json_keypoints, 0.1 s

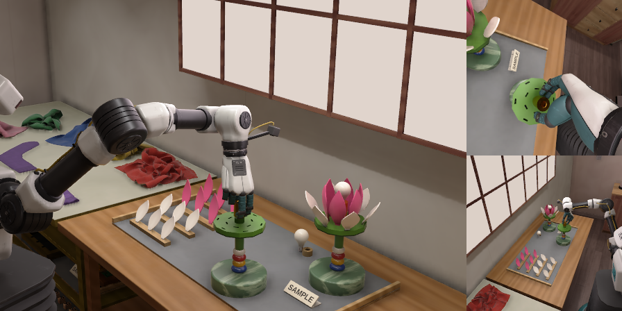R 457 -522 235, 27 31 -91, -60 -68 -41, 39, tips 16 19 125, 25 72 125, 6 74 126, -10 43 56, -22 42 51. Base. Camera -835 -1403 915, 77 54 -33, 58 -82 1
{"arm": {"points": [424.6, -559.1, 344.5, 474.5, -501.7, 247.1, 438.8, -542.1, 222.9], "thumb": [15.8, 18.8, 124.6], "index": [24.8, 72.1, 125.4], "middle": [5.8, 73.8, 125.7], "ring": [-10.4, 42.9, 55.8], "little": [-21.9, 42.0, 51.0]}, "base": [0.0, 0.0, 0.000]}

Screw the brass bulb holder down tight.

{"arm": {"points": [447.3, -570.1, 343.9, 464.0, -496.0, 246.3, 452.0, -548.7, 222.2], "thumb": [15.9, 19.3, 124.6], "index": [23.8, 73.2, 125.4], "middle": [5.8, 73.1, 125.8], "ring": [-10.4, 41.5, 58.8], "little": [-21.0, 39.9, 55.6]}, "base": [0.0, -0.1, 0.000]}
